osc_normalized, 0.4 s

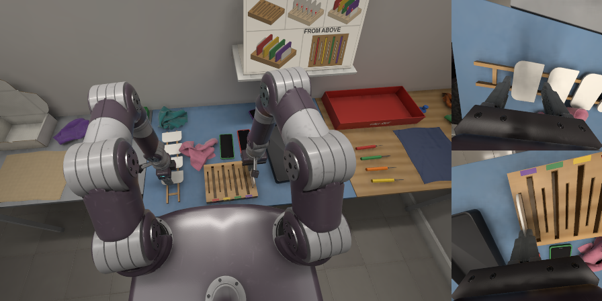R 373 -132 877, 0 0 -100, -7 100 0, 3. L 367 230 844, 0 0 -100, 100 9 0, 64. Base. Head -3 60. Camera 9 -3 1672, 49 -3 -87, -5 -100 0

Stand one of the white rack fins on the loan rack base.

[0.001, -0.002, -0.043, 0.000, 0.000, 0.000, 1.00, 0.000, 0.000, 0.000, 0.000, 0.000, 0.000, -0.36, 0.000, 0.000, 0.000, 0.000, 0.000]
